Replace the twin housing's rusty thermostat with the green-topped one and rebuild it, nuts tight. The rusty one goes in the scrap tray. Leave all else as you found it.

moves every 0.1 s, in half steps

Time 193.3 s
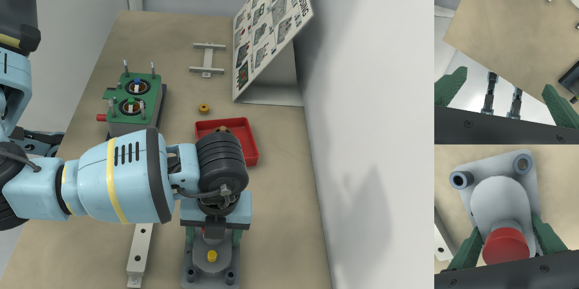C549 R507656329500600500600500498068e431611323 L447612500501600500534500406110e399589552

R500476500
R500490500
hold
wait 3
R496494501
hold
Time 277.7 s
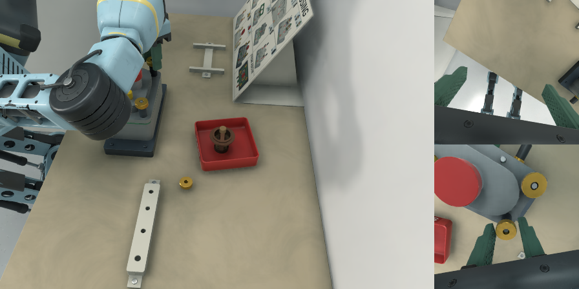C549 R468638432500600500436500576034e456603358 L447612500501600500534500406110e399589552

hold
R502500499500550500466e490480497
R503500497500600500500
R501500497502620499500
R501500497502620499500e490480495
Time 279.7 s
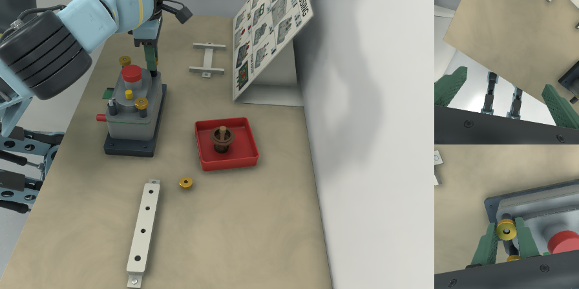C549 R468639432500600500488500401026e444582358 L447612500501600500534500406110e399589552

R498498501502620499500
R498498501502620499500
R498498501502620499500e479474508
R498498501504620499500
R498498501504618499500
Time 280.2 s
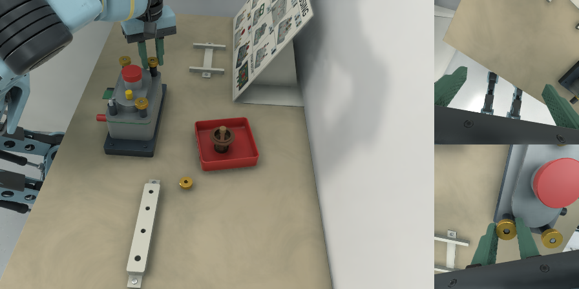C549 R468639432500600500405500468026e438573361 L447612500501600500534500406110e399589552

R498498501502584499500
R498498501502536499500
hold
hold
R498498501500450500510e537546478
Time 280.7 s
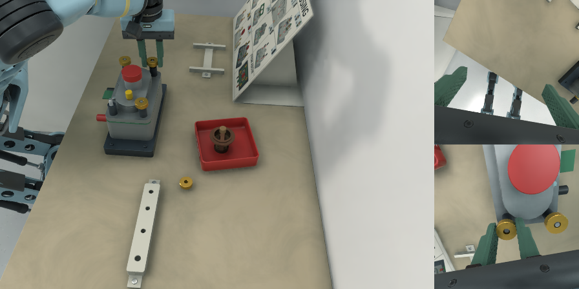C549 R468639432500600500400500494026e435570362 L447612500501600500534500406110e399589552

R498498501499400498508e553568470
R500498500500380500500
R500500500498380501500
R500502500498380501500e521530492
R502502499500380500500
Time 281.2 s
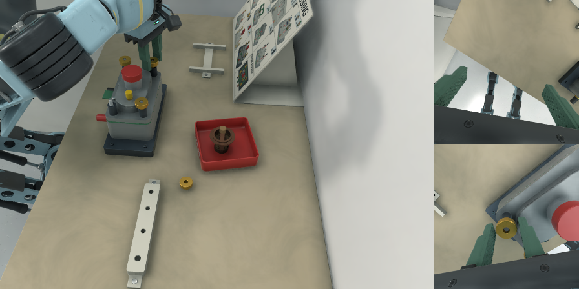C549 R468639432500600500463500407034e445582357 L447612500501600500534500406110e399589552

R501502497500380500500e519530493
R500500500497380499500
R500500500497380499500e516526498
R500500500498382501500
R500502500498388501500
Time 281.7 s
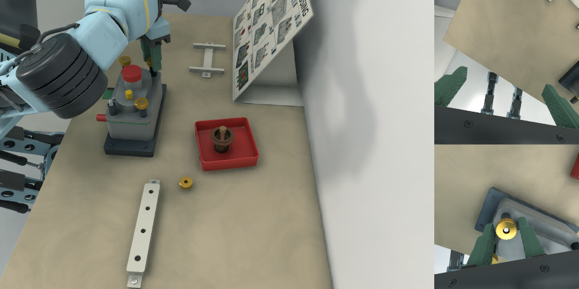C549 R468639432500600500558500419034e449589356 L447612500501600500534500406110e399589552

R500500500500392500500
R500500500498390501500
R500500500498384501500
R500500500498382501500e513524502
R500500500500380500500
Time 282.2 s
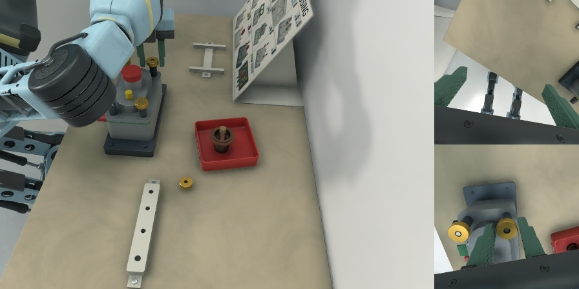C549 R468639432499600500599501510034e452594356 L447612500501600500534500406110e399589552

R502502499499380498500
R500500500497380499500e511520502
R500500500497380499500
R500500500498380501500
R500500500498380501500e510520503
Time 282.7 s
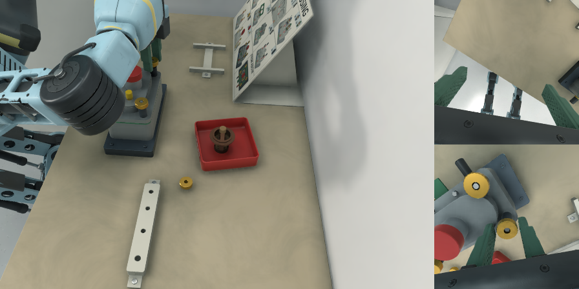C549 R468639432500600500534500594034e454599357 L447612500501600500534500406110e399589552

R500500500498380501500
R500500500498380501500e509520501
R500500500500382500500
R500502500500416500500
R500500500500462500500e505512502
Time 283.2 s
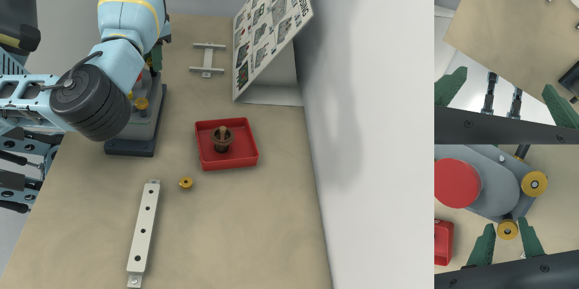C549 R468639432500600500436500577034e456603357 L447612500501600500534500406110e399589552

hold
hold
R500500500500550500466e487472494
R500500500500600500500
R500498500502620499500
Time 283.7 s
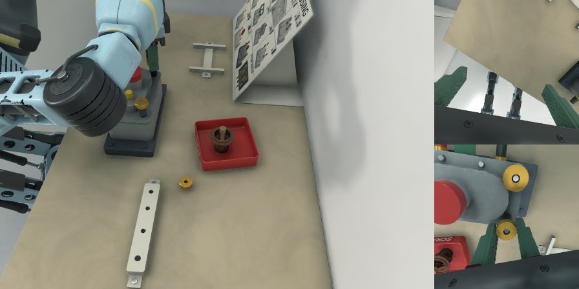C549 R468639432500600500477500597027e455600357 L447612500501600500534500406110e399589552

R501498497502620499500
R499498498502620499500e490482497
R499498498502620499500
R500498500502620499500
R500498500502620499500e489480498
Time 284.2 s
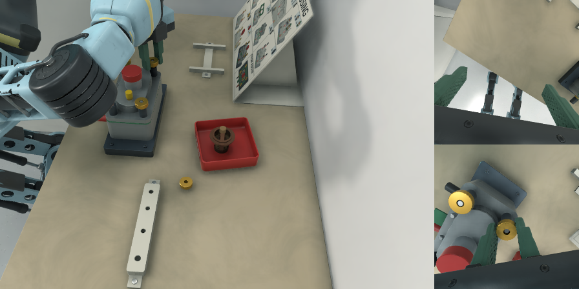C549 R468639432500600500577501564027e452594356 L447612500501600500534500406110e399589552

R499498498502620499500
R499498498502620499500
R499498498502614499500e493490498
R499498498502608499500
R500498500502610499500
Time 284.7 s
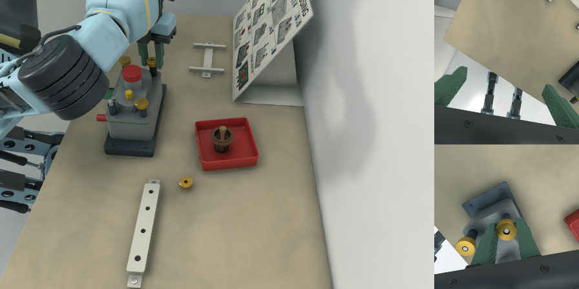C549 R468639432500600501593500464027e449590356 L447612500501600500534500406110e399589552

R500498500500616500500e488480502
R500498500500618500500
R500498500502620499500
R500498500502620499500
R500498500503620501500e484476504
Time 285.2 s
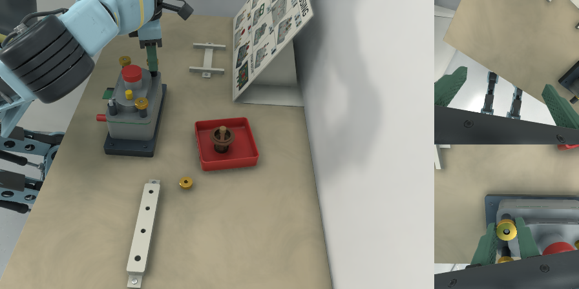C549 R468639432500600500510500401027e445583357 L447612500501600500534500406110e399589552

R498498501503620501500
R498498501502620499500
R498498501502620499500e479472506
R498498501502620499500
R498498501502620499500
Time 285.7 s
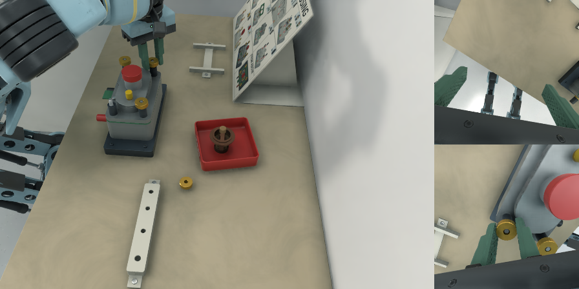C549 R468639432500600499415499447027e440576360 L447612500501600500534500406110e399589552

R498498501502618499500
R498498501502584499500
R498498501501536497500
hold
hold
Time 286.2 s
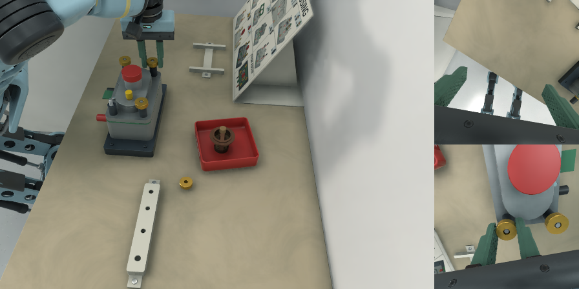C549 R468639432500600500400500494027e436570362 L447612500501600500534500406110e399589552

R498498501500456500510e527534481
R498498501499412498507
R500498500499390498500
R500500500497384499500
R500500500498382501500
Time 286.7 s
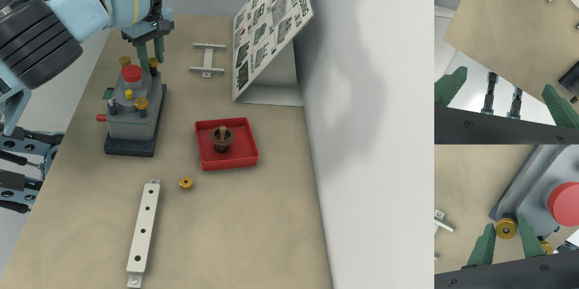C549 R468639432501600500438500421034e442578359 L447612500501600500534500406110e399589552

R502500499498380501500
R502500499500380500500
R500502500500380500500e521532492
R499502498498380501500
R500500500497380499500
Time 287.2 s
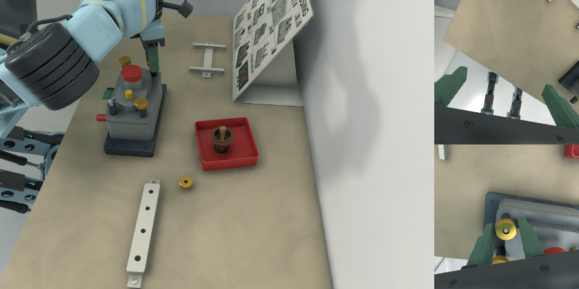C549 R468639432500600500533500406034e447585357 L447612500501600500534500406110e399589552

R500500500497380499500e516526498
R500500500498380501500
R500500500498380501500
R500500500498380501500e515524499
R500500500498380501500
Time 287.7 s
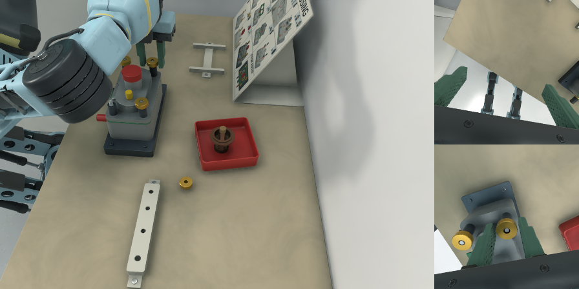C549 R468639432500600500599500489034e450592356 L447612500501600500534500406110e399589552

R502502499498382501500
R500500500499382498500e511522500
R500500500500380500500
R500500500498380501500e513526502
R500500500497380499500
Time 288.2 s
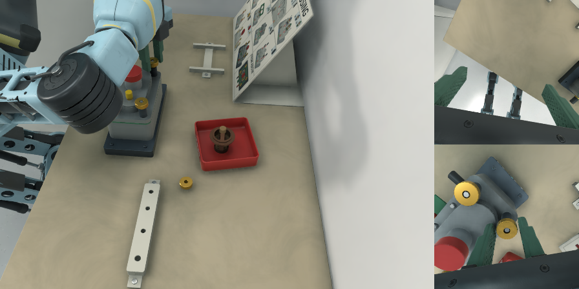C549 R468639432500600500545500589034e454598357 L447612500501600500534500406110e399589552

R500502500497380499500
R500500500498380501500e510520503
R500500500498380501500
R500500500500380500500
R500500500498380501500e510522503
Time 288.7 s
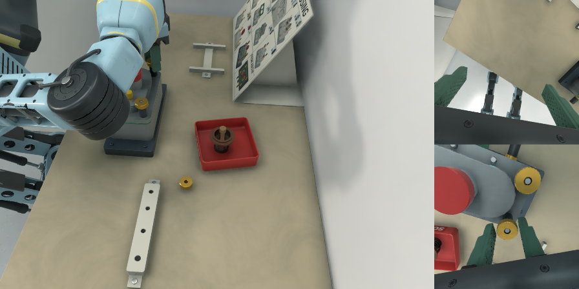C549 R468639432500600500449500586034e456602357 L447612500501600500534500406110e399589552

R500500500498382501500
R500502500500414500500
R500500500500462500500
hold
hold
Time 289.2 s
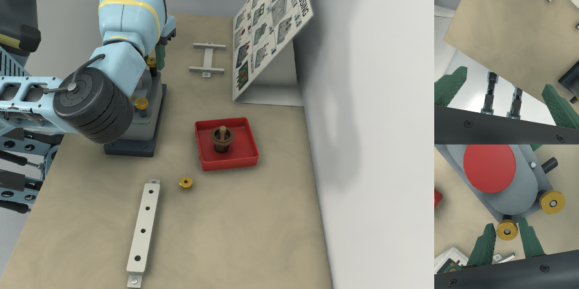C549 R468639432500600500409500541034e457605358 L447612500501600500534500406110e399589552

R500500500500550500466e490476495
R500500500502600499500
R500498500502620499500
R502498499502620499500e490480497
R502498499502620499500
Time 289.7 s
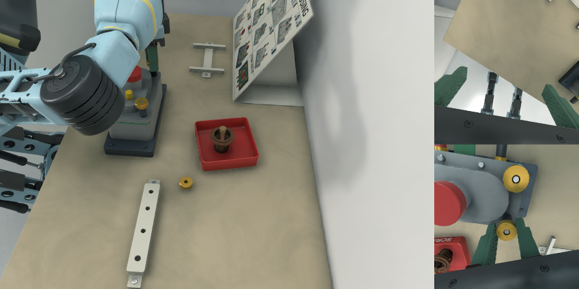C549 R468639432500600500466500594027e454599357 L447612500501600500534500406110e399589552

R502498499502620499500
R502498499502620499500e490482497
R502498499502620499500
R502498499502620499500
R501498497502620499500e488482496
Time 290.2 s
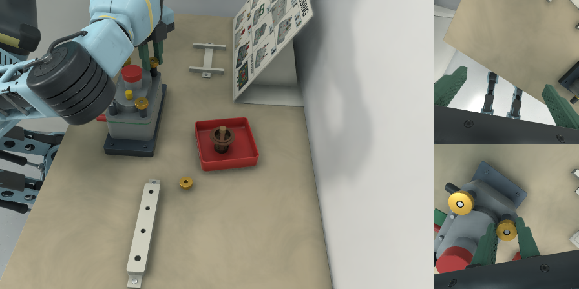C549 R468639432499600499577501564027e451593357 L447612500501600500534500406110e399589552

R501498497502614499500
R501498497502608499500e490486497
R501498497502610499500e493490498
R499498498502616499500
R499498498502620499500
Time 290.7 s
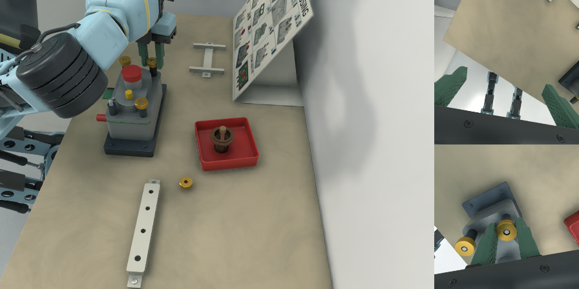C549 R468640432499600500594501465027e449589356 L447612500501600500534500406110e399589552

R499498498500620500500e485476501
R499498498500620500500
R499498498500620500500
R497498499502620499500e482474504
R497498499502620499500
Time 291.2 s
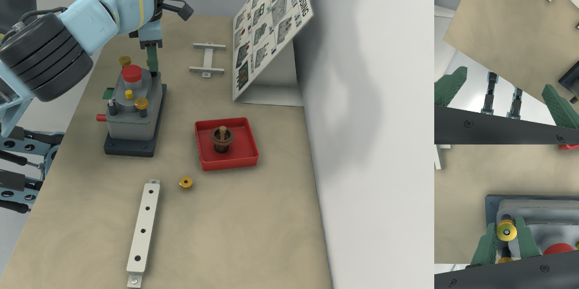C549 R468640432501600500510500401027e445582357 L447612500501600500534500406110e399589552

R497498499503620501500
R498498501503620501500e479472508
R498498501503620501500
R496498501503620501500
R496498501502620499500
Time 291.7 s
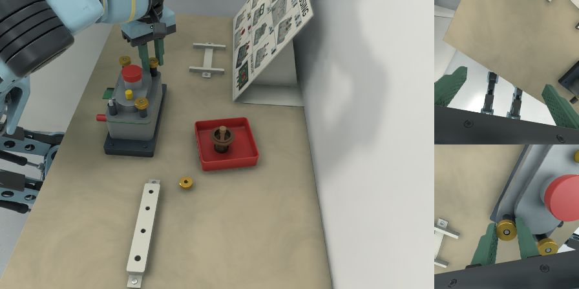C549 R468640432500600500415500447027e439574360 L447612500501600500534500406110e399589552

R496496501502618499500e473468514
R499496503502584499500
R499496503502536499500
hold
hold
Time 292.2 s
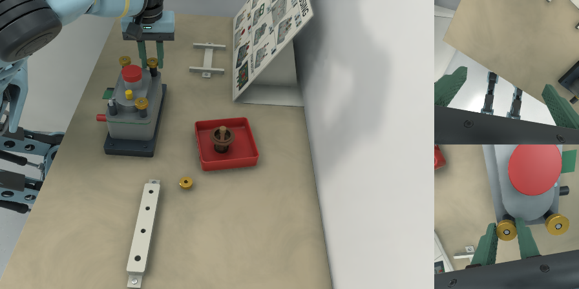C549 R468640432500600500400500494027e435569363 L447612500501600500534500406110e399589552

R499498503500450500510e536544476
R499498503499400498507e552566468
R500498500499382498500
R499500498500380500500
R500500500498380501500e522534490
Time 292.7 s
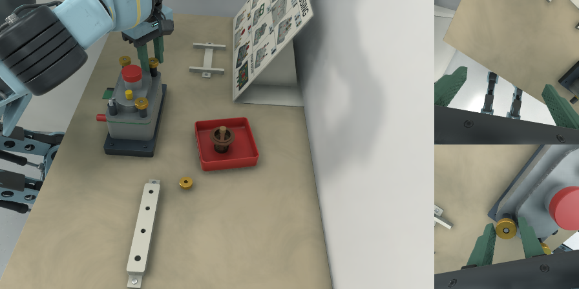C549 R468639432500600500435500424034e443580358 L447612500501600500534500406110e399589552

R502502499498380501500
R502502499498380501500
R500500500500380500500e518526496
R500500500500380500500
R500500500498382501500e516526498
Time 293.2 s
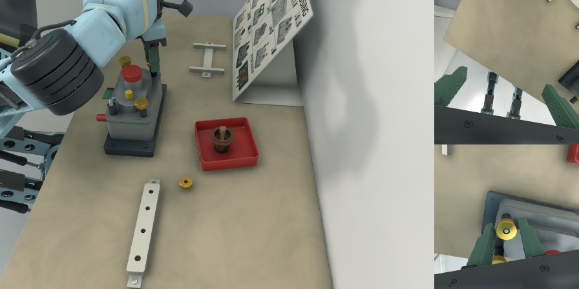C549 R468639432500600501549501413034e448588356 L447612500501600500534500406110e399589552

R500500500497386499500
R500500500497392499500
R500500500498392501500
R500500500498386501500
R500500500500382500500
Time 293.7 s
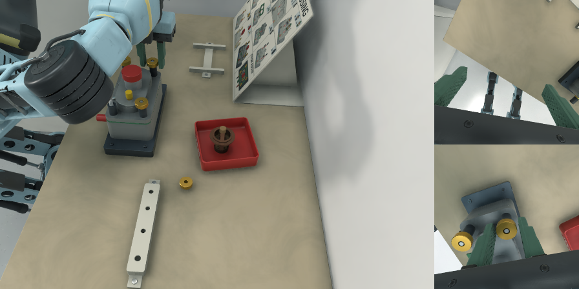C549 R468639432500600500600500499034e451592356 L447612500501600500534500406110e399589552

R500500500500380500500e510520498
R499502498497380499500
R502502499497380499500e513526502
R500500500498380501500
R500500500498380501500
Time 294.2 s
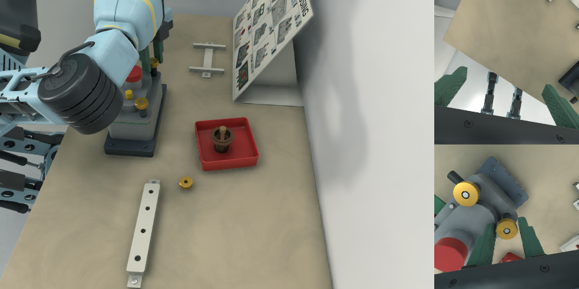C549 R468639432500600500545500589034e454598356 L447612500501600500534500406110e399589552

R500500500498380501500e510518503
R500500500500380500500
R500500500500380500500e510522503
R500500500497380499500
R500500500497380499500e508516504
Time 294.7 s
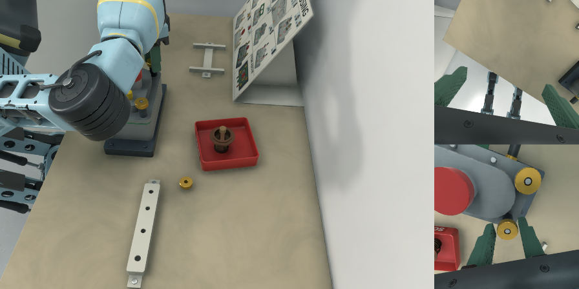C549 R468639432500600500439501580034e456603357 L447612500501600500534500406110e399589552

R500500500498380501500
R500500500500416500500e508518504
R500500500500462500500
hold
R500500500
R500500500500502500466
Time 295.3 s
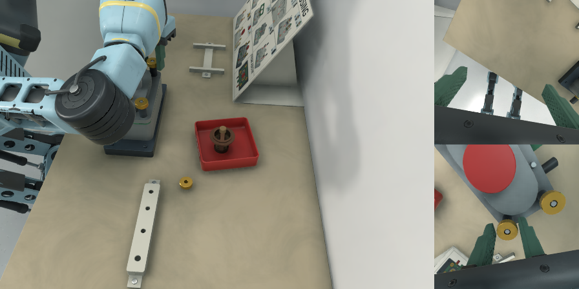C549 R468639432500600500409500541034e457606358 L447612500501600500534500406110e399589552

R500500500500536500500e490476495
R498500501500584500500
R500500500502614499500
R500500500502620499500
R500500500502620499500e490482497
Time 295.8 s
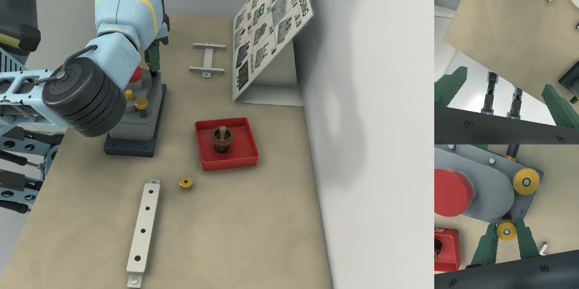C549 R468639432500600500460500592026e454599357 L447612500501600500534500406110e399589552

R500500500502620499500
R502500499502620499500
R502500499502620499500e490482497
R502500499502620499500
R500500500502620499500
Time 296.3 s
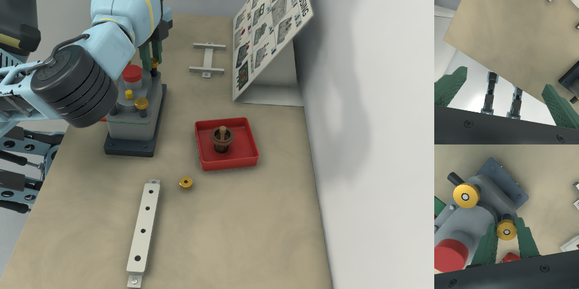C549 R468639432500600499564501577026e452594357 L447612500501600500534500406110e399589552

R499500498504616499500e488482496
R499500498504610499500
R499500498502608499500e494492496
R499500498502612499500
R499500498502618499500
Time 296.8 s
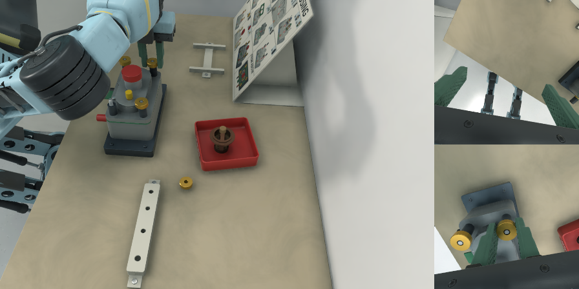C549 R468640432500600500598500483026e449590356 L447612500501600500534500406110e399589552

R499500498502620499500e487480500
R497500499500620500500
R497500499501620502500
R497500499503620501500
R496500499503620501500e482476504
